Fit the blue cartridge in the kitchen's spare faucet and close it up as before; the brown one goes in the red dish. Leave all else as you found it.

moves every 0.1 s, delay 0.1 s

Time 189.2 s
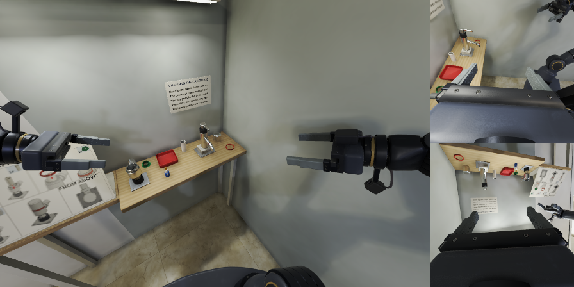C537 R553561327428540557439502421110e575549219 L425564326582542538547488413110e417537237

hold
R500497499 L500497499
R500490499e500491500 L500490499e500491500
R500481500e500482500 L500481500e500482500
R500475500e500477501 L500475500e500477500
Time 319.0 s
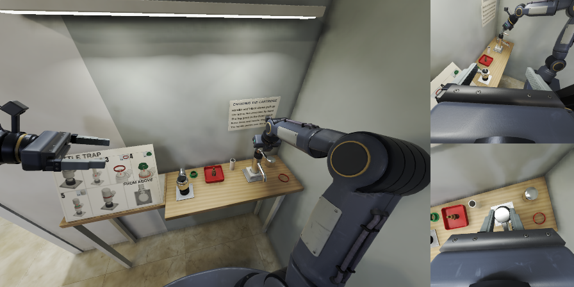C538 R558622393498588548600500505033e565543291 L426566324582543539548488413110e420539234

R500510499
R500513498
R500517499
R500520499
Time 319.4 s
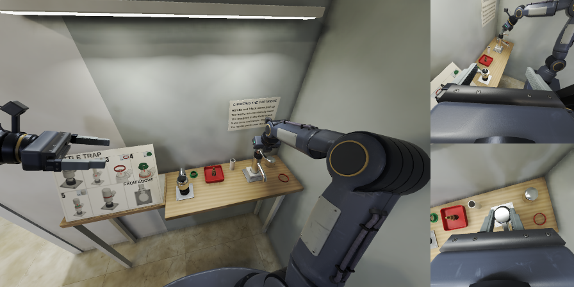C538 R558623394498587550600499505033e565543292 L426566324582542539548488413110e420539235

R500520499
hold
R500520498
hold
R500519498
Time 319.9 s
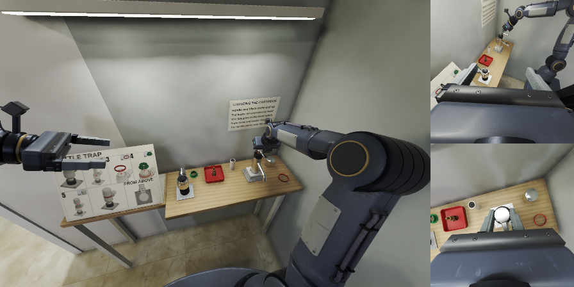C538 R559624395498586551600500504033e567543294 L427566325582542539548488413110e421540236

R500514498
R500508498
R500503498
R500499498
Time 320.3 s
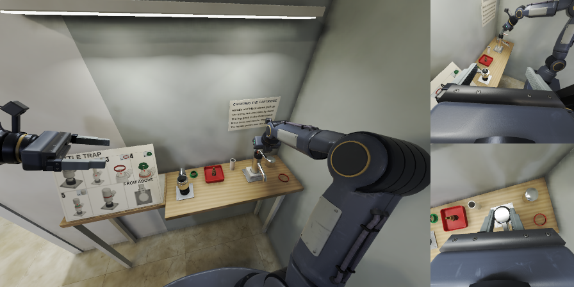C538 R558623394498587550600500505033e565543292 L426566324582542539548488413110e420539235

R499498499
hold
hold
R500497499
R500498499499500500537
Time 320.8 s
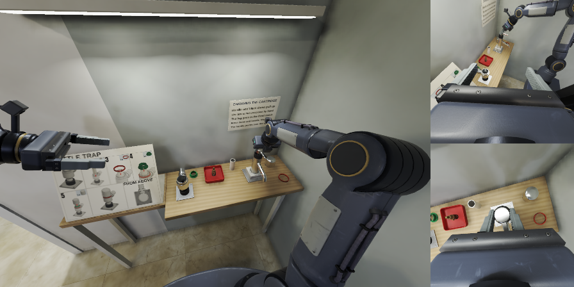C538 R558623393498587548600500505033e565543292 L426565324582543539548488413110e419539234

hold
hold
hold
hold
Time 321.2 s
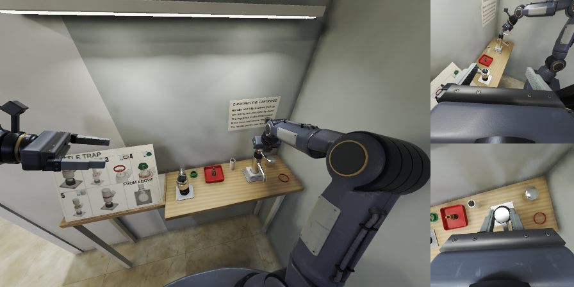C538 R558623393498588548600500505040e565543292 L426566324582543539548488413110e420539234

R500499498
hold
hold
R501499498
R501491495
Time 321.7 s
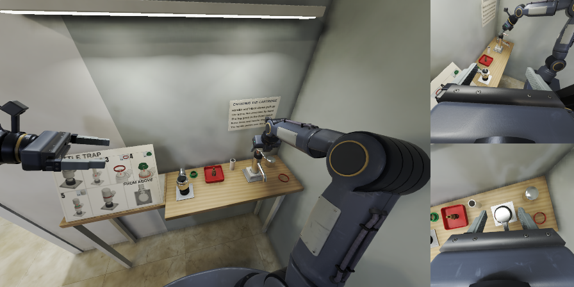C538 R558623393498588548600500505070e565543292 L426566324582543539548488413110e420539234

R501480489
R501470479
R502465469
R502466463
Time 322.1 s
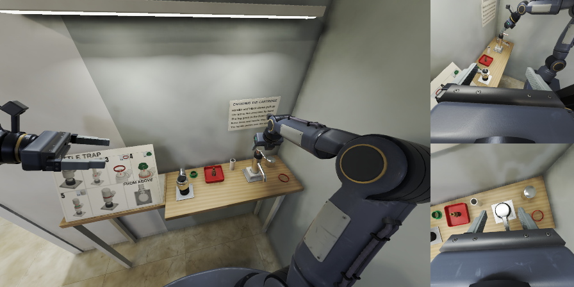C538 R558616389498588548600500505070e567541286 L426566324582543539548488413110e420539234

R502470461
R501479469
R501485479
R500492489
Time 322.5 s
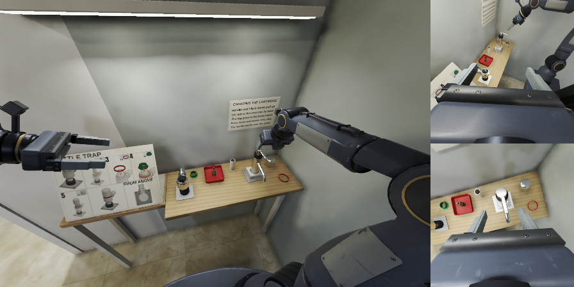C538 R559603375498588548600500505070e573539270 L426566324582542539548488413110e420539235

hold
hold
R501500499
hold
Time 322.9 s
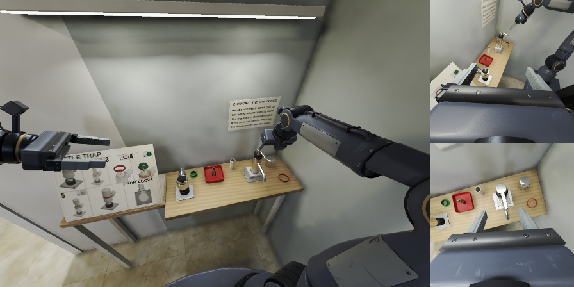C538 R559602372498588548600500505070e574539268 L426566324582543539548488413110e420539235

hold
hold
hold
hold
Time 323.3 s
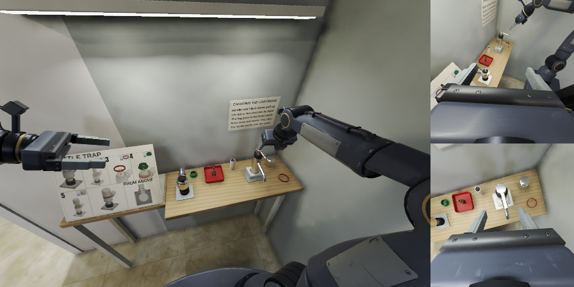C538 R559602372498588548600500505070e574539268 L426566324582543539548488413110e420539235

hold
hold
hold
hold
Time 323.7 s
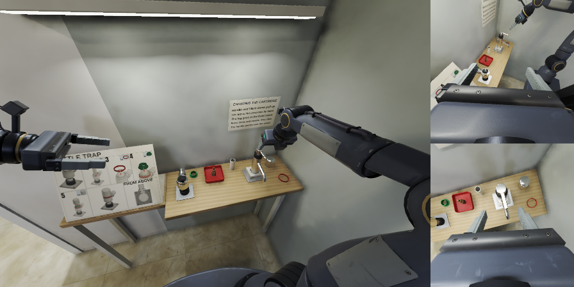C538 R559602372498588548600500505070e574539268 L426566324582543539548488413110e420539235

done
